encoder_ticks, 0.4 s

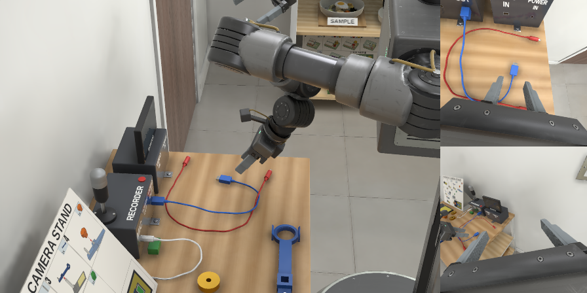R joints -2 69 23 135 -52 -2 -99, 475 -347 314, 73 57 -38, 66 -74 15, 110. L joints 97 -15 -127 122 -77 -41 45, 434 20 73, 57 -7 -82, -12 -99 -1, 43. Torso joints 728. Camera 241 1253 1042, 16 -79 -59, -98 -18 -2
2026,2834,2314,3582,1459,2021,918,110,3149,1877,601,3434,1170,1583,2555,43,728

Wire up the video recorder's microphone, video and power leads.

2025,2834,2315,3582,1459,2022,918,110,3091,1919,582,3333,1248,1548,2400,43,728
